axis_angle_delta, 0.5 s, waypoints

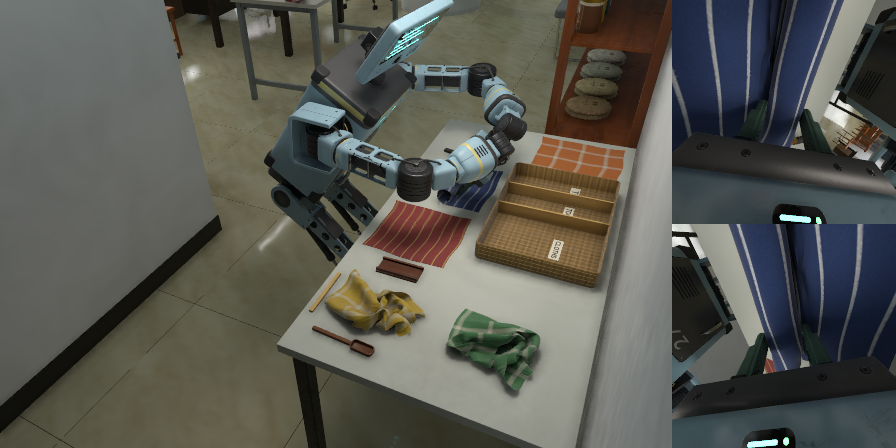R 444 -55 837, -61 0 -79, 79 0 -61, 46. L 446 87 835, -62 0 -79, -79 1 62, 46. Base. Camera 863 -1525 1825, -41 69 -60, 88 47 -7

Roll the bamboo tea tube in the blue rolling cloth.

right position: -0.3 0.0 0.8; rotation: -0.02 -1.00 0.00 7.2; gripper: 7.3
left position: -0.3 -0.1 0.7; rotation: 0.08 -1.00 0.06 7.6; gripper: 7.3
base: 0.0 0.0 0.0
